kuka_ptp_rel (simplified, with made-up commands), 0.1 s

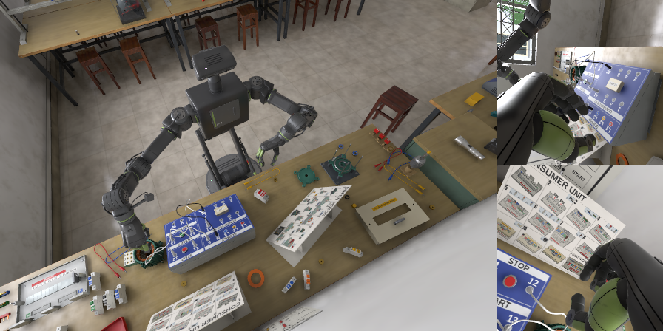R joints 74 63 -28 69 61 -91 0, 533 -553 1126, 2 1 -100, 99 -15 2, 9, tips 17 30 106, 18 64 108, 6 44 74, -10 41 66, -21 39 60. L joints 78 29 -44 96 103 -84 -71, 473 25 1147, 47 -35 -81, 59 81 -1, 26, tips 15 -26 125, 21 -67 125, 4 -67 125, -13 -67 122, -28 -69 109. Torso joints 413. Base. Camera 912 -275 2018, -46 22 -86, 48 87 -4

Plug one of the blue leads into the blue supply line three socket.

R: PTP_REL {A1 -0.07, A2 0.10, A3 0.07, A4 -0.03, A5 0.09, A6 0.05, A7 -0.08}
L: PTP_REL {A1 0.06, A2 -0.07, A3 -0.05, A4 0.08, A5 -0.06, A6 0.03, A7 0.15}
L: GRIP(25.8)
SET_base({forward 3.1, left 29.1, turn_left 0.81})
